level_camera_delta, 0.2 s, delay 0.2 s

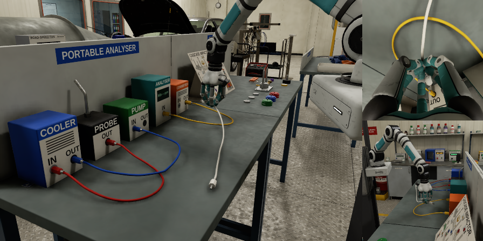R 141 337 1235, -3 100 3, -85 -4 53, 10, tips 0 -12 145, 14 -5 145, 6 12 145, -10 8 144, -4 -3 141. Base. Camera 419, 0 32 95, 100 0 0

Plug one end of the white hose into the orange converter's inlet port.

R467512530501466501490t500511493i482506489m492485489r513489490l508504494 B500500500
